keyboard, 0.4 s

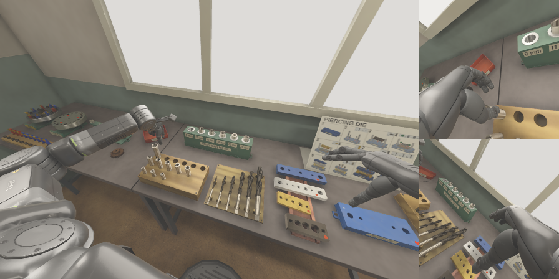R 337 312 207, -18 93 33, -14 -36 92, 96, tips 15 -12 123, 21 106 124, 4 106 125, -13 107 122, -28 104 102. L -250 469 544, 0 100 0, 21 0 -98, 37, tips 15 -21 124, 24 -73 125, 6 -73 125, -10 -41 66, -21 -39 59. Base. Head 21 41. Camera 626, 0 65 76, 100 0 0

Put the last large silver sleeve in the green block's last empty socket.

R> a1 s1 L> a27 f1 s17
